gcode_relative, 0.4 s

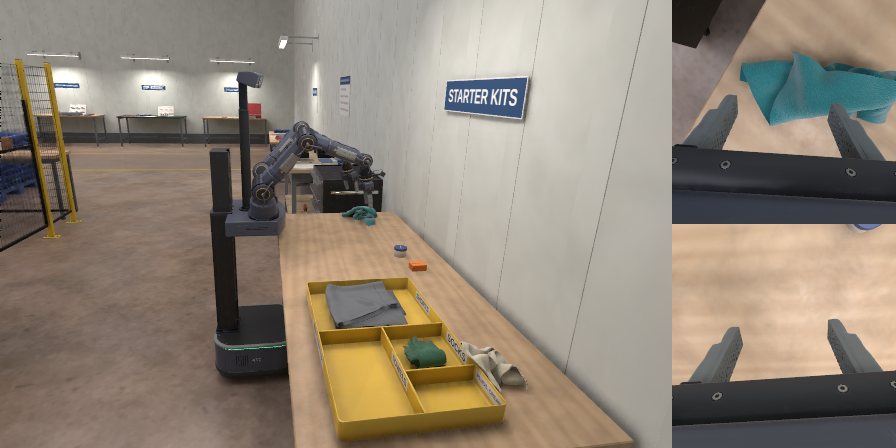R 594 -253 1053, 14 0 -99, 0 -100 0, 80. L 616 283 1008, 25 13 -96, 49 -87 1, 84. Base. Camera 84 -2273 1594, 16 94 -30, 99 -16 2

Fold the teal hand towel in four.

T2 G91 G1 X26.3 Y-13.2 Z-44.5 A-0.4 B1.5 C10.5 S84.4
